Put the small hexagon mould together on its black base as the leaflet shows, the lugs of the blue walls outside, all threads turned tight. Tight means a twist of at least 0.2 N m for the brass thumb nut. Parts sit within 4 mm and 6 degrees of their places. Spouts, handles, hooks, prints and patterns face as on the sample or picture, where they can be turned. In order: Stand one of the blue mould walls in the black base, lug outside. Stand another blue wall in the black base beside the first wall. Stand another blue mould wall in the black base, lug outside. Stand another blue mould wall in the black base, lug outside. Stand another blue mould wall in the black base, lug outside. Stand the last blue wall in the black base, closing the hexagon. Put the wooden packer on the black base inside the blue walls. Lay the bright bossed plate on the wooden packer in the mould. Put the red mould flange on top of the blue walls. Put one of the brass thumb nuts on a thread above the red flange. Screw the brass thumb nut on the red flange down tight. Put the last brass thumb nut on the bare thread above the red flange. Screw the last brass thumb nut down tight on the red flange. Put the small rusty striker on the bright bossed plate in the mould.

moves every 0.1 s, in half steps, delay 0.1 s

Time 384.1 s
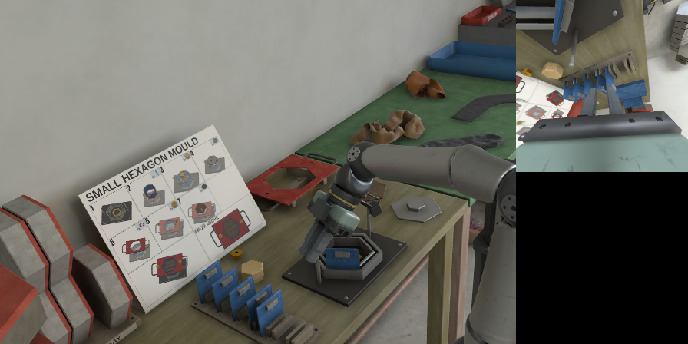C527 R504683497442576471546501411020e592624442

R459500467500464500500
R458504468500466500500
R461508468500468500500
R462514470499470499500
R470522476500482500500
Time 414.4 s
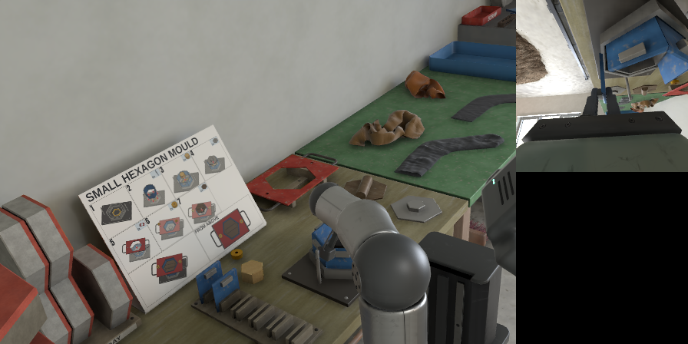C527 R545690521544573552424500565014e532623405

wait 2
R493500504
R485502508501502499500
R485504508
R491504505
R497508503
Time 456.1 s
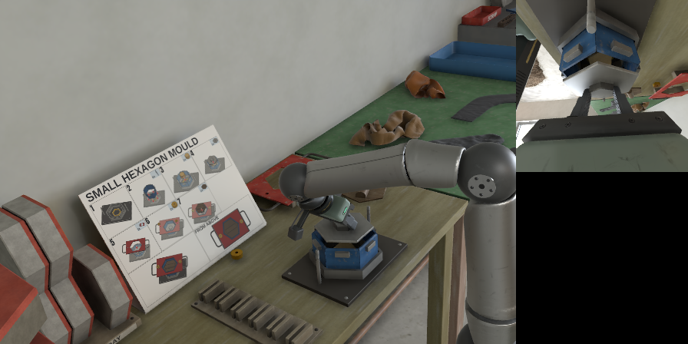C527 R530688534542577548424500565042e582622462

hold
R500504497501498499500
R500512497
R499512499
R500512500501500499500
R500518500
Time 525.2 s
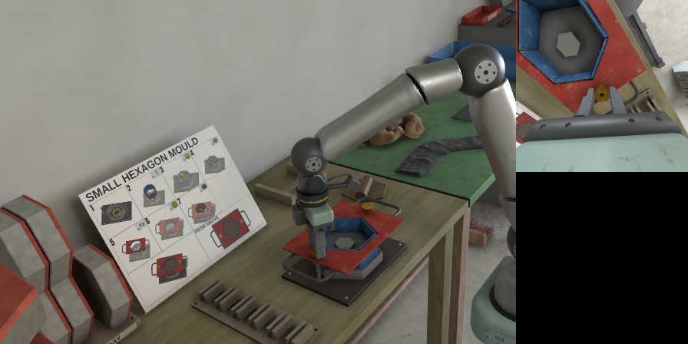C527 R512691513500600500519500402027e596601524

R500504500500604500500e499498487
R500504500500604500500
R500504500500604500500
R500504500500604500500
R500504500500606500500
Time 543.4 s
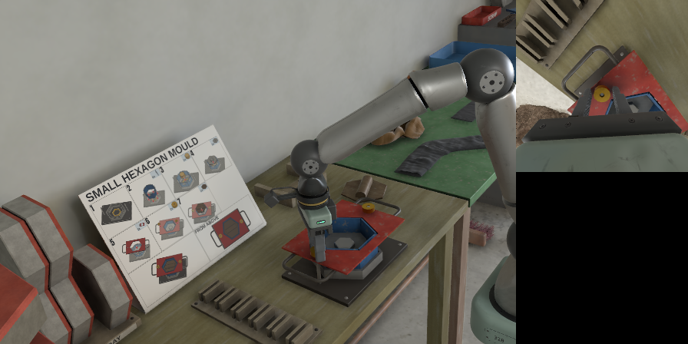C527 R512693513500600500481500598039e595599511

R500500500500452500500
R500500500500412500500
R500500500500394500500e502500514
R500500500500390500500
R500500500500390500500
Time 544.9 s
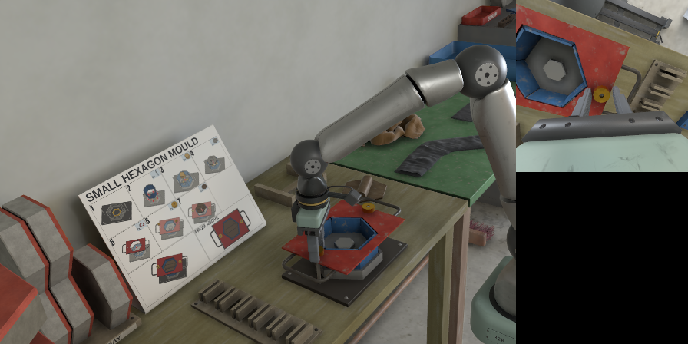C527 R512692513500600500481500402039e596600520

R500500500500390500500
R500500500500392500500e500506527
R500500500500392500500
R500500500500390500500
R500500500500390500500e497510532
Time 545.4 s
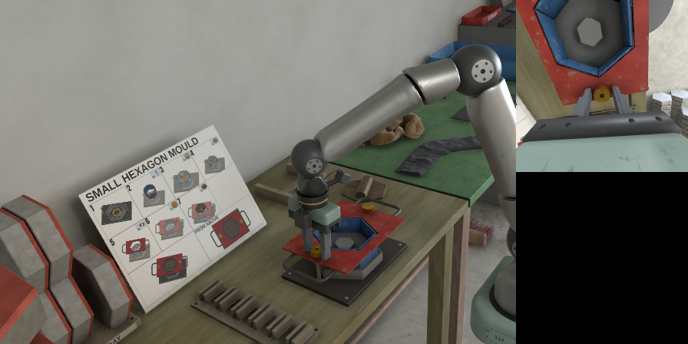C527 R512692513500600500575500434039e595602527

R500500500500390500500
R500500500500392500500e498516540
R500500500500392500500
R499500501500390500500
R500500500500390500500e492524551
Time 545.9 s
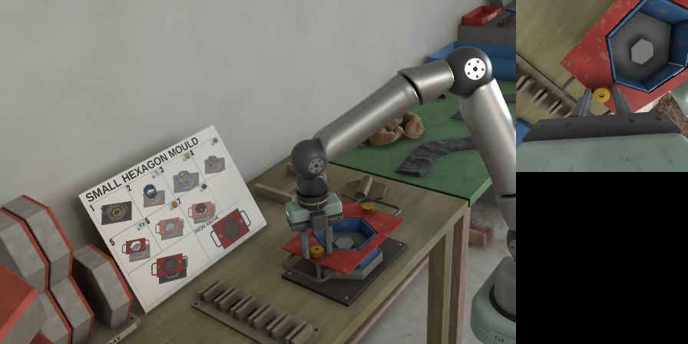C527 R512692513500600500595500532039e595605536

R500502500500392500500
R500502500500392500500
R500500497500390500500e487538555
R500500500500390500500
R501500501500400500500
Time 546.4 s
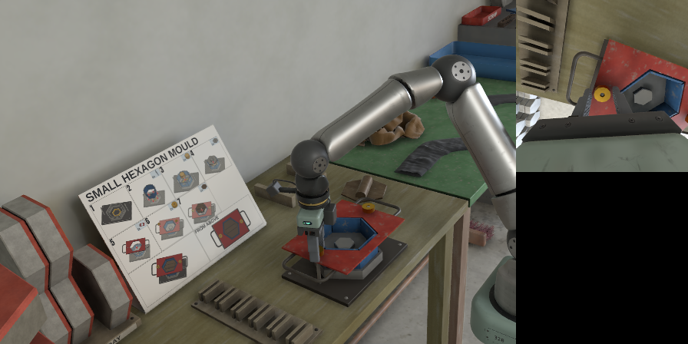C527 R512692513500600500519500598039e592613551

R500500500500438500500
R500500500500478500500
hold
hold
R500502500500502500461
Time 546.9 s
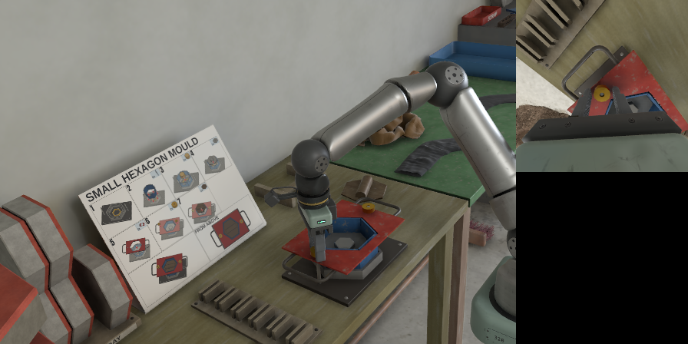C527 R512692513500600500481500598039e590619557

hold
R500500500
hold
R500500500500506500500
R500500500500544500500
R500500500500582500500
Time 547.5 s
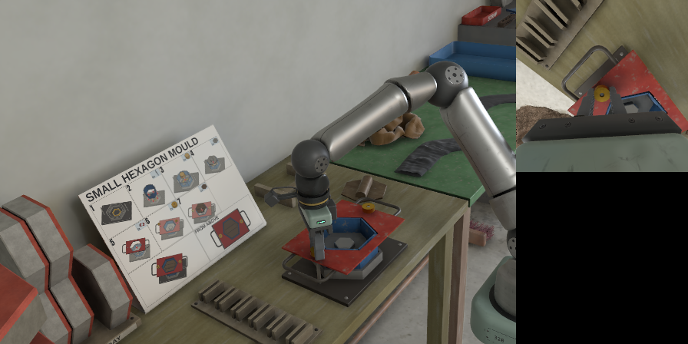C527 R512692513500600500483500599027e590619557

R500500500500600500500
R500500500500602500500
R500500500500602500500e511472455
R500500500500602500500
R500500500500602500500
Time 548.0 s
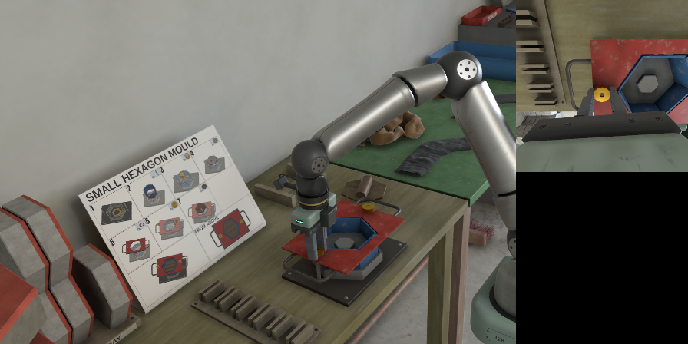C527 R512693513500600500566500575027e593610545

R501500501500602500500
R501500501500604500500
R501500501500604500500e503484465
R501500501500602500500
R501500501500602500500
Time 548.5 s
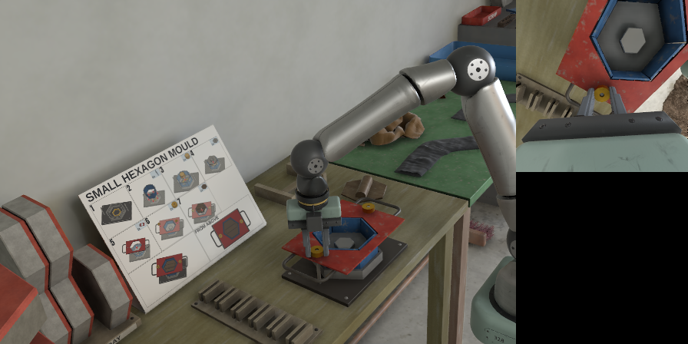C527 R512693513500600500599500486027e595604532

R501500501501602499500
R501500501501602499500e500494476
R501500501500602500500
R501500501500602500500
R503500500500602500500
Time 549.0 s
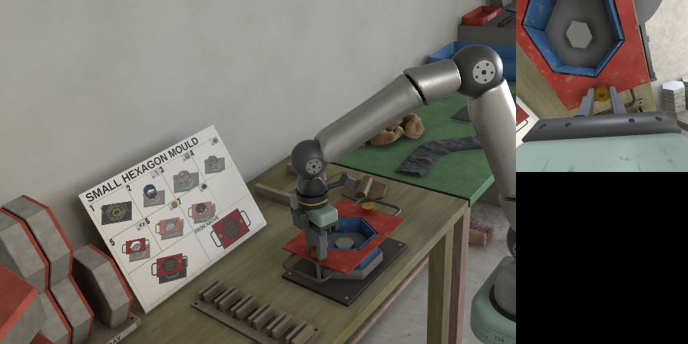C527 R512693513500600500544500410027e596601524

R503500500499604499500
R503500500499602499500e498498489
R503500500499602499500
R503500500499602499500
R503502500500602500500
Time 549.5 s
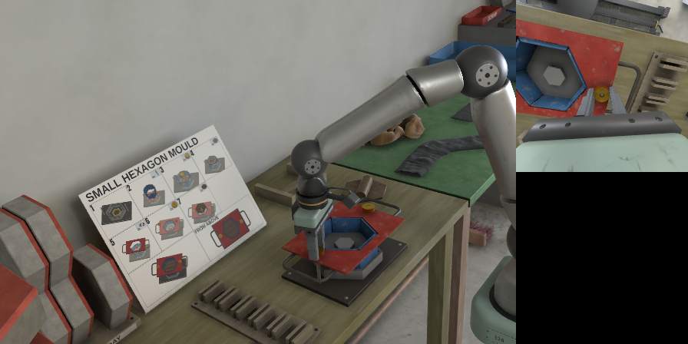C527 R512693513500600500449500414027e596600519

R501502499500602500500
R501502499500602500500e500500494
R501502499500602500500
R501502499500602500500
R501502499500604500500
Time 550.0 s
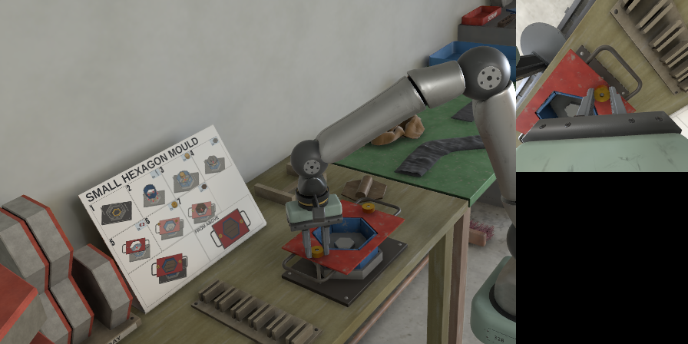C527 R512693513500600500400500494027e596599516

R501502499500604500500
R500502500500602500500
R500502500500602500500
R500502500500602500500e500500497
R500502500500596500500
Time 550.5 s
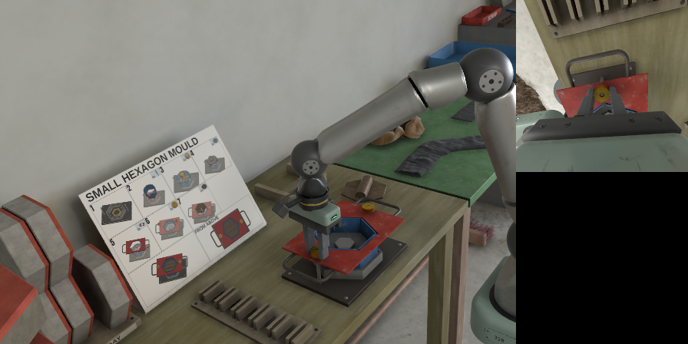C527 R512693513500600500440500580027e595599512

R500502500500560500500
hold
hold
hold
R500502500500500500512
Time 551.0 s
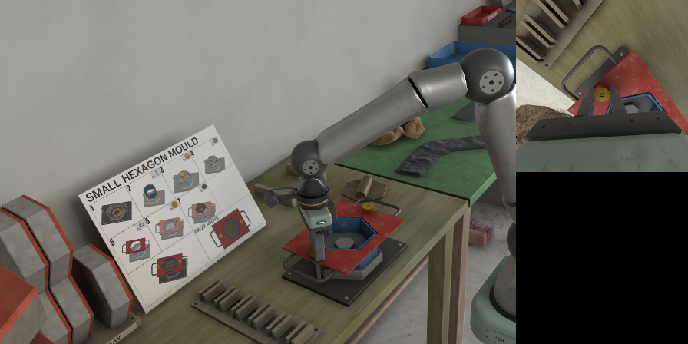C527 R512693513500600500481500598027e595599511

hold
hold
hold
R500498500500476500500
R500498500500434500500
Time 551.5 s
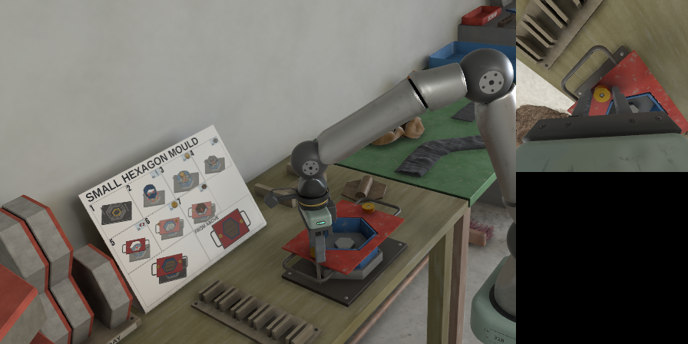C527 R512693513500600500479500598039e595599511

R500500500500404500500
R500500500500396500500
R500500500500394500500e501500516
R500500500500394500500
R499500501500394500500
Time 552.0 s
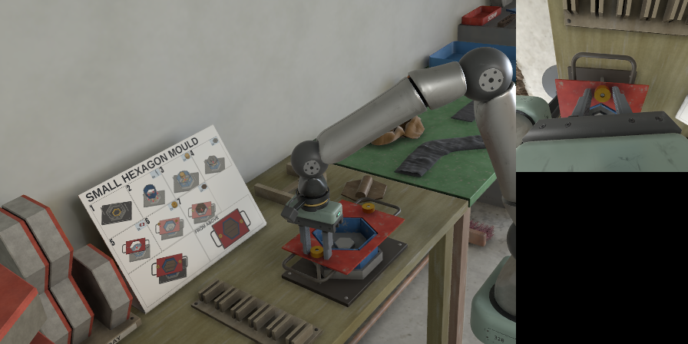C527 R512693513500600500410500543039e596599513

R500500500500396500500
R500500500499396499500
R500500500499394499500e499504517
R500500500500394500500
R500500500500396500500
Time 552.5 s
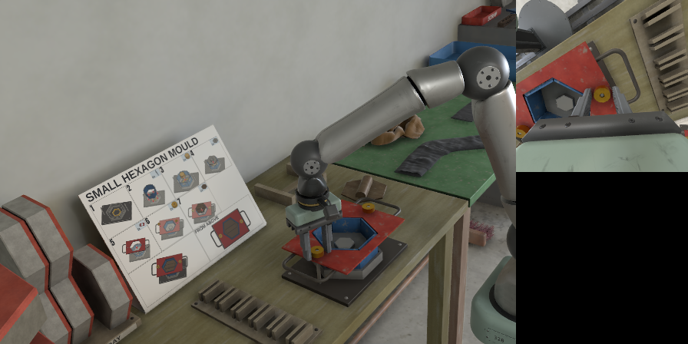C527 R512693513500600500415500447039e595600517

R499500499500396500500
R500500500500394500500e500504521
R501500501500394500500
R501500501500396500500
R500500497500394500500
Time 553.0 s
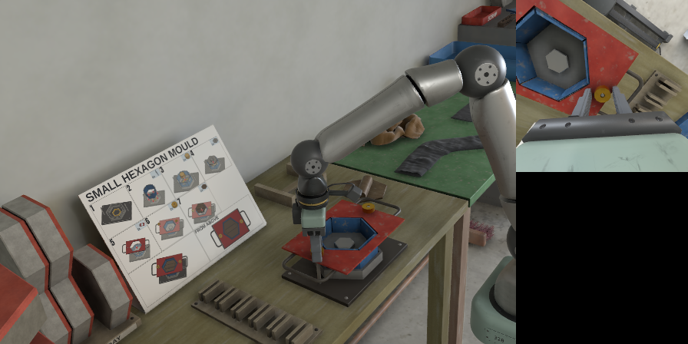C527 R512693513500600500499500400039e596600521

R500502500500394500500e497506527
R499502501500396500500
R501500501500396500500
R501500499500394500500
R500500500500394500500e497512535
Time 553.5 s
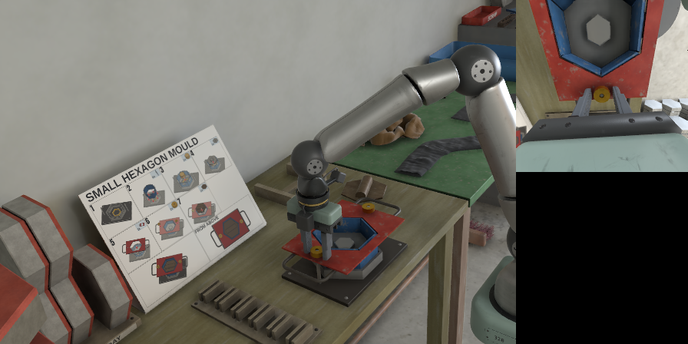C527 R512693513500600500584500446039e595602527

R499500501500396500500
R499500501500396500500
R501500499500396500500e495518542
R500500500500396500500
R500500500500418500500
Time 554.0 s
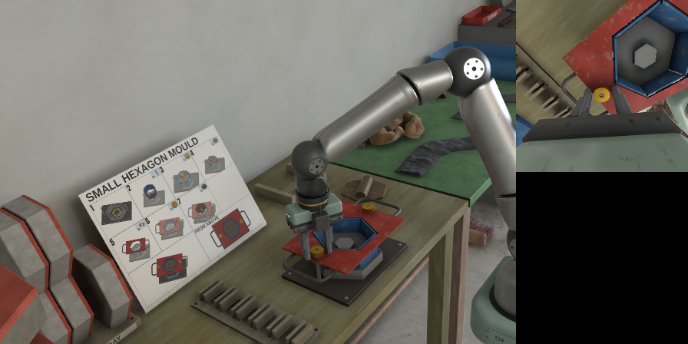C527 R512693513500600500591500542039e594606537

R499500499500460500500
hold
hold
R500500500500502500461
hold
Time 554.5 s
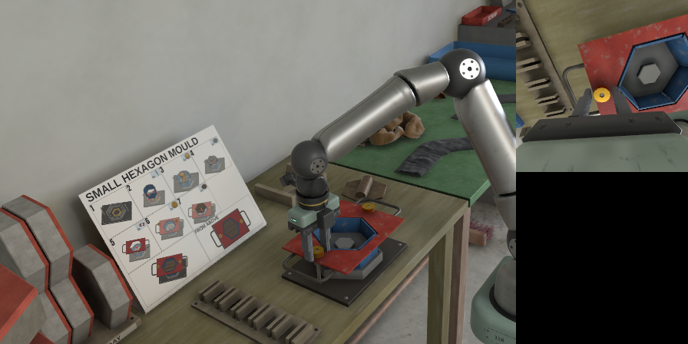C527 R512693513500600500576500565039e593608542

hold
hold
R500500500500508500500
R500500500500542500500
R500500500500580500500e506484468
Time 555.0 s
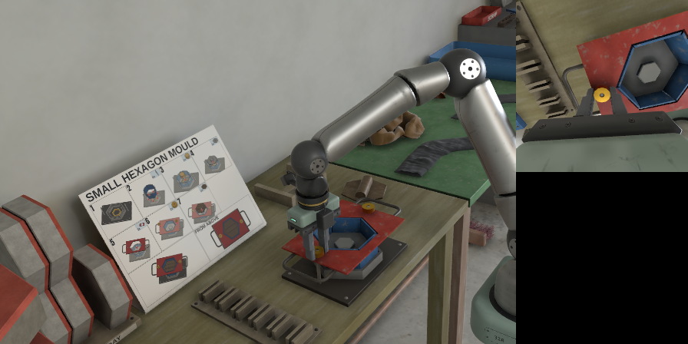C527 R512693513500600500580500560029e594608542

R501502501500598500500
R501502501500602500500
R501502501500602500500
R501502501500602500500e503488468
R501502501501602499500
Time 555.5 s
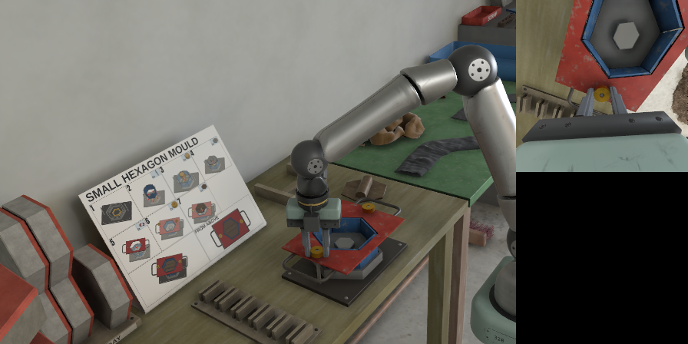C527 R512693513500600499596500471029e595603531

R501502501501602499500
R501502501501600499500
R501502501500600500500e501496480
R501502501500602500500
R501502501500602500500
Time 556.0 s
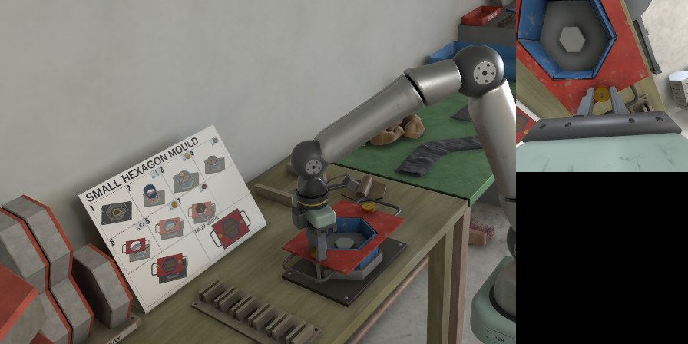C527 R512693513500600500531500405029e596601524

R501502501500602500500
R501502501500598500500
R501502501500574500500e499498496
R500502500500552500500
R500500500499542499500
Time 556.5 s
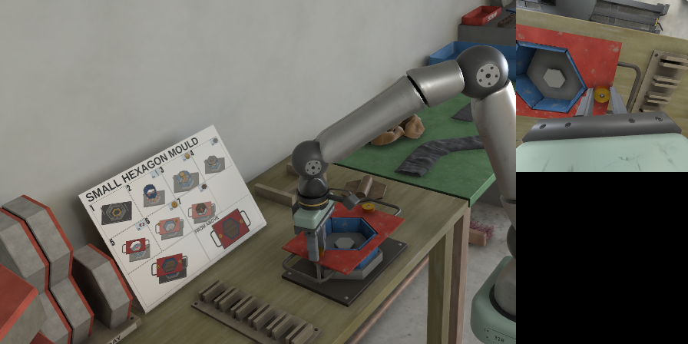C527 R512693513500600500451500413029e596600519

R500500500500538500500
R500500500500538500500
R501500501500538500500
R501500501500536500500
R501500501500538500500
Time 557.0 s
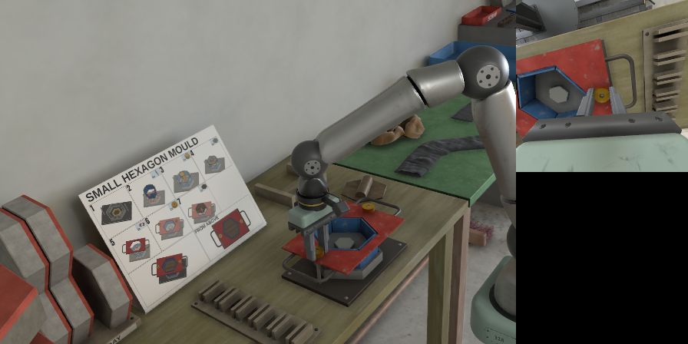C527 R512693513500600500423500436027e596600518

R501500501500540500500
R501500501500542500500
R501500501500542500500
R501500501500540500500
R501500501500526500500
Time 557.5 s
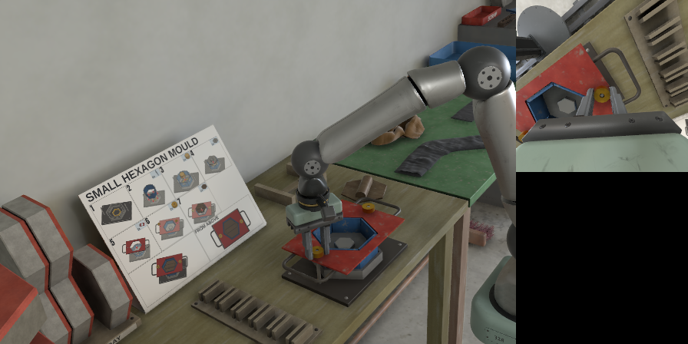C527 R512693513499600500406499466028e596599516

hold
hold
R501500501501518499500
R501500501501534499500
R500500500500538500500
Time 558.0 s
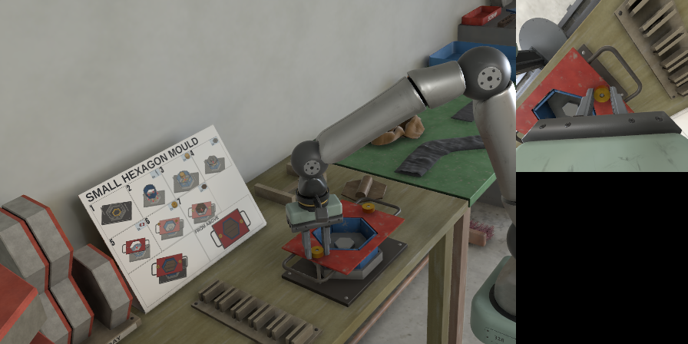C527 R512693513500600500402500481029e596599515

R501500501500536500500
R500500500500522500500
R501500499
hold
hold
R501500499500500500510
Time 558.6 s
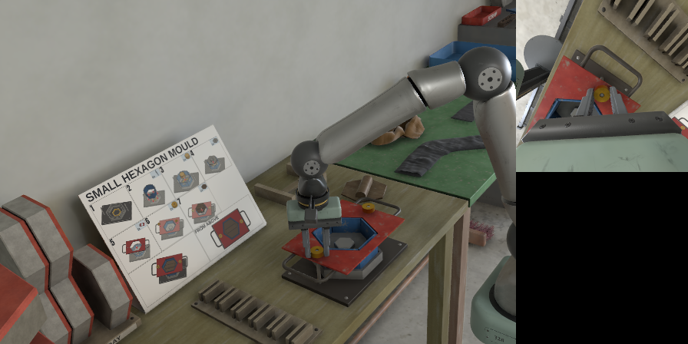C527 R512693513500600500400500502029e595599514

hold
hold
hold
R499490501
R501470501e511498503
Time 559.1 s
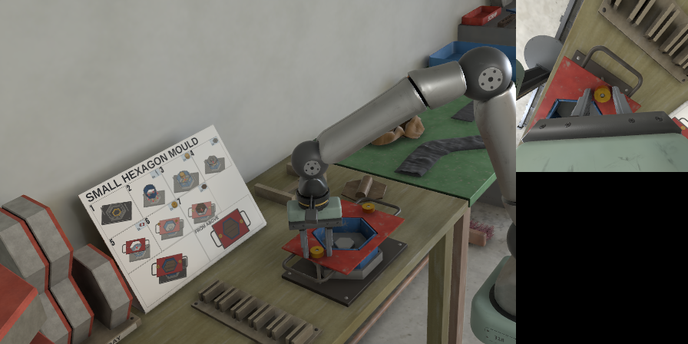C527 R512693513500600500400500502039e596599514

R513458515500500500505
R533456540
R550464559500496500500
R561476569
R565486573499496499500
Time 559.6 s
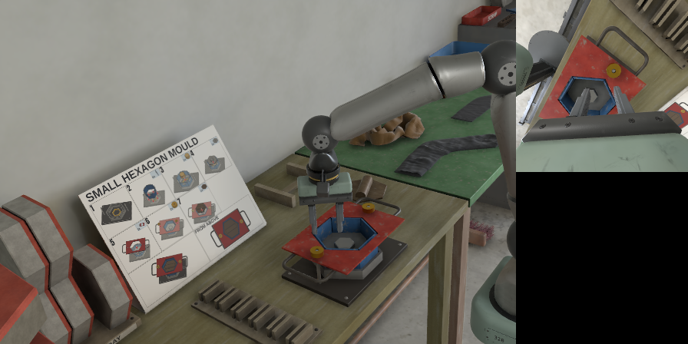C527 R520683523499600500400499500044e605597512

R564490574499496499500
R564494574500496500500
R565498573500496500500
R564506572501496499500
R557514567501496499500
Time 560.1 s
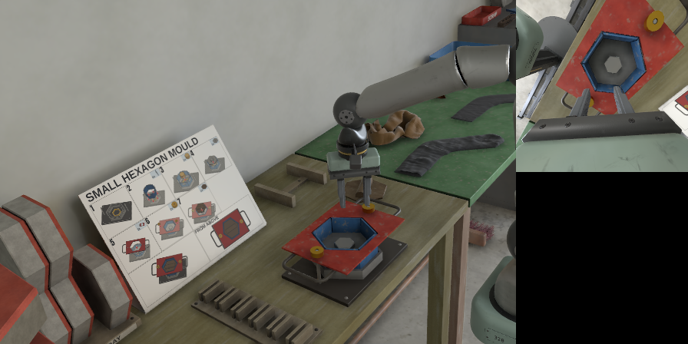C527 R538681543499600499400499497044e616594508

R544522552
R525528528
R509526510
hold
R500504500
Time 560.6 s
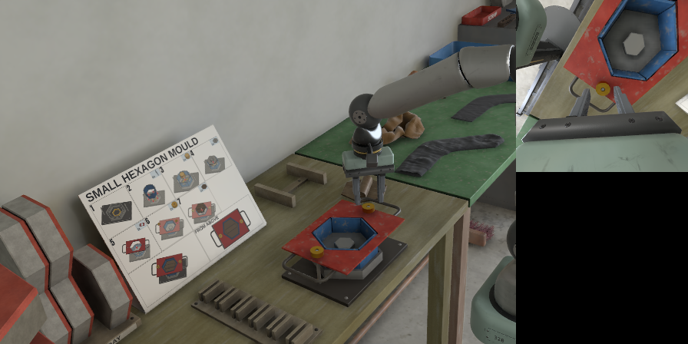C527 R547687553500600500400500495044e618594508

hold
hold
hold
R497512500500508500500
R497524500500516500500
R497526500500518500500
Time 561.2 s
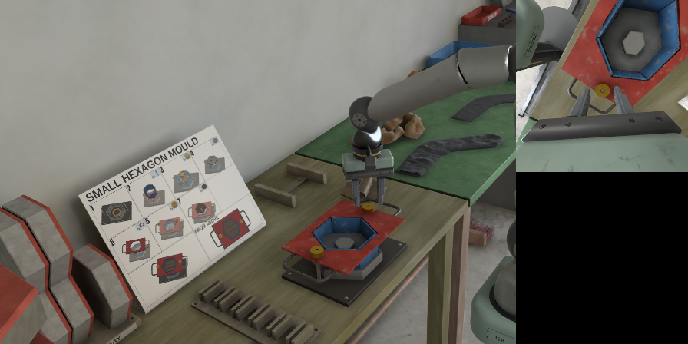C527 R546689553500600500400500499044e617594509

R499522499500516500500
R500512500
hold
R500500500
R500500500500500500460
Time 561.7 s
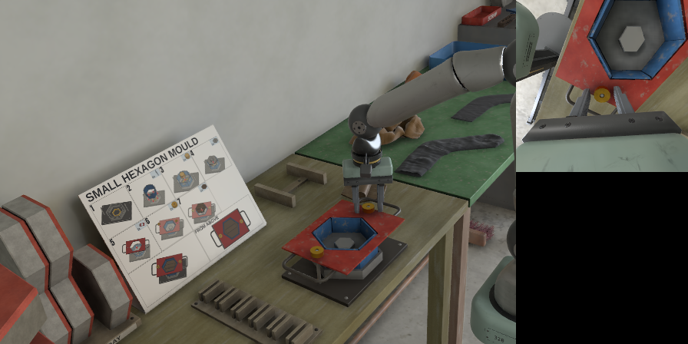C527 R546693553500600500400500508044e615595510

R500500500500500500460
R500500500500500500468
hold
R499500501500510500500
R499500501500524500500
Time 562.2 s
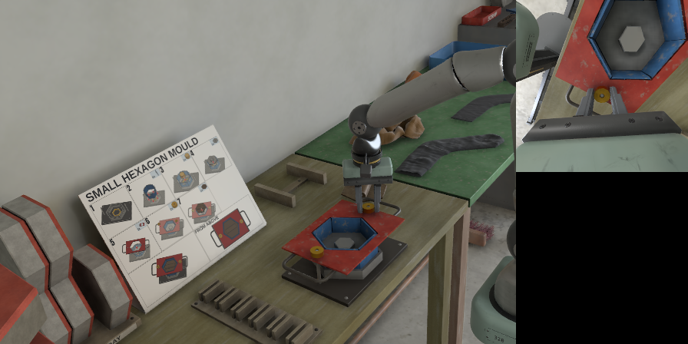C527 R546693552500600500400500509029e615595510

R500500500500534500500
R499500499500540500500
R499500499500540500500
R500500500500538500500
R500500500501536501500
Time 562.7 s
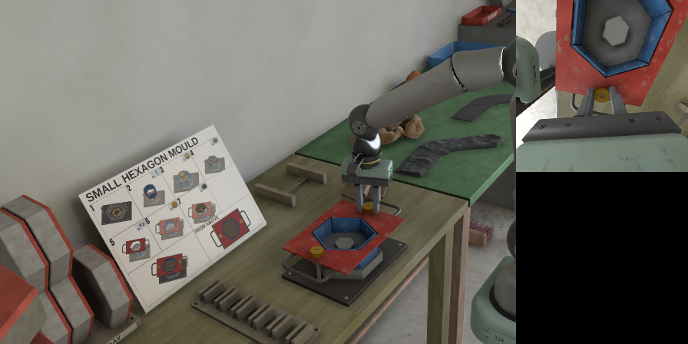C527 R546693552500600500409500542027e615595510

R500500500500538500500
R500500500500542500500
R501500501500542500500
R501500501500542500500
R500500500500542500500
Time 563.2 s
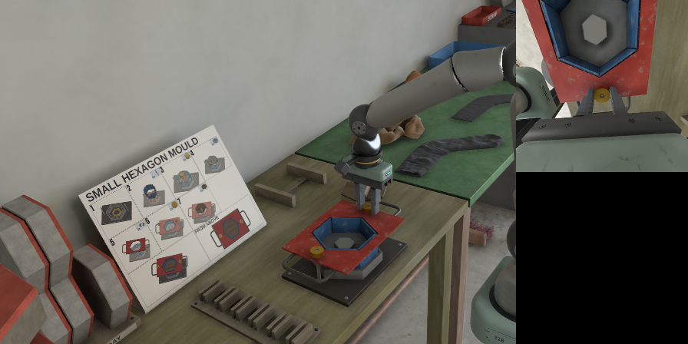C527 R546693553500600500428500570029e615595510

R500500500500532500500
R500500500
R500500500500504500500
hold
hold
R500500500500518500500
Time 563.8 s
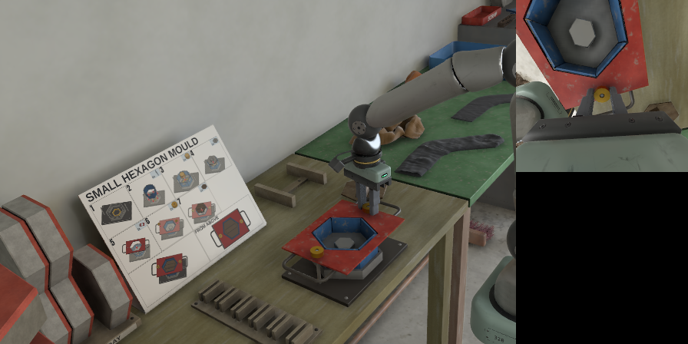C527 R546693553500600500442500581029e615595510

R500500500500532500500
R500500500500536500500
R500500500500534500500
R500500500500522500500
hold
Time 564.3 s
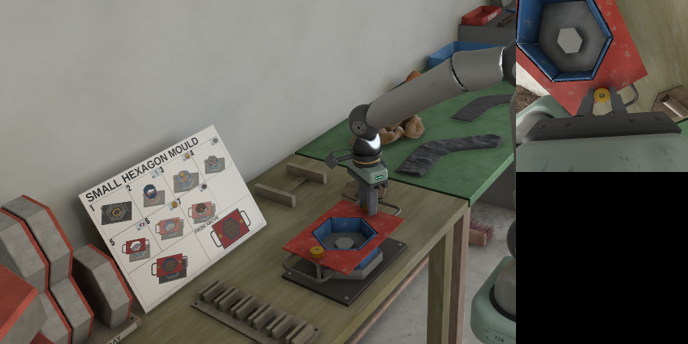C527 R546693553500600500466500594028e615595510

hold
R500500500500500500511
hold
R500496500
R500480500
